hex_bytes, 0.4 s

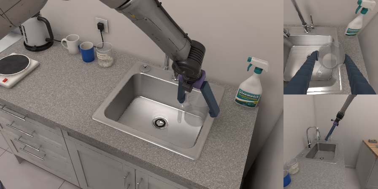R 251 842 794, 26 89 38, 83 -1 -56, 124. Camera 1885, 1 70 71, 100 -1 0

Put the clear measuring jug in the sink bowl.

7FB3468AE92580C5B35E2
